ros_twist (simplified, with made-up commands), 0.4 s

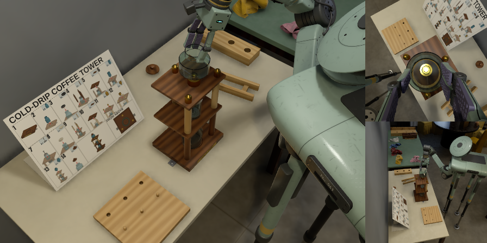R 505 196 450, 3 34 -94, 100 -10 -1, 55. Base. Camera -215 581 1156, 56 -27 -78, -43 -91 0

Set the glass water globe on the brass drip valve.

twist: {linear: {x: 0.000, y: 0.001, z: -0.020}, angular: {x: 0.00, y: 0.00, z: 0.00}}
gripper: {position: 0.068}
cmd_vel: {linear: {x: 0.000, y: 0.000}, angular: {z: 0.000}}
